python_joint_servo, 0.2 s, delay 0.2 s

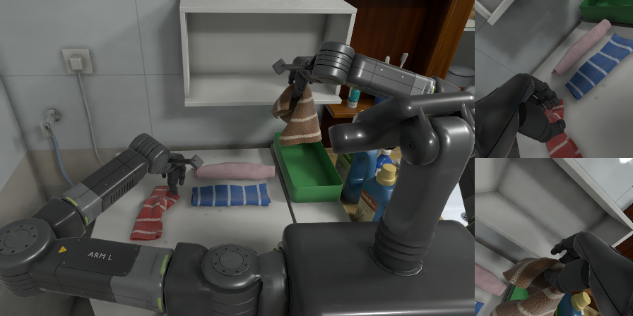R joints 114 13 -78 90 54 -90 72, 548 33 396, 39 2 -92, 92 4 39, 16, tips 18 41 123, 21 89 128, 3 56 128, -13 69 122, -27 71 109. L joints 86 82 -80 116 73 -56 28, 463 351 152, 7 -2 -100, -98 20 -8, 26, tips 15 -26 124, 21 -67 126, 4 -68 125, -12 -68 122, -28 -70 109. Torso joints 293. Base. Camera -301 249 786, 81 -7 -58, -6 -100 3
right.servo_j([1.988, 0.223, -1.359, 1.574, 0.936, -1.564, 1.249])
right.gripper.move(0.016)
right.move_thumb(0.018, 0.041, 0.123)
right.move_index(0.021, 0.089, 0.128)
right.move_middle(0.003, 0.056, 0.128)
right.move_ring(-0.013, 0.069, 0.122)
right.move_little(-0.027, 0.071, 0.109)
left.servo_j([1.500, 1.424, -1.394, 2.031, 1.273, -0.979, 0.489])
left.gripper.move(0.026)
left.move_thumb(0.015, -0.026, 0.124)
left.move_index(0.021, -0.067, 0.126)
left.move_middle(0.004, -0.068, 0.125)
left.move_ring(-0.012, -0.068, 0.122)
left.move_little(-0.028, -0.070, 0.109)
torso.move(0.293)
base.move(0.000, 0.000, 0.000)

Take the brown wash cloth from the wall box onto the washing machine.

right.servo_j([1.956, 0.215, -1.374, 1.687, 0.988, -1.637, 1.359])
right.gripper.move(0.001)
right.move_thumb(0.017, 0.057, 0.116)
right.move_middle(0.004, 0.043, 0.122)
left.servo_j([1.502, 1.424, -1.393, 2.032, 1.273, -0.981, 0.489])
left.gripper.move(0.027)
left.move_thumb(0.015, -0.025, 0.124)
left.move_index(0.021, -0.068, 0.126)
left.move_middle(0.004, -0.069, 0.125)
left.move_little(-0.027, -0.069, 0.109)
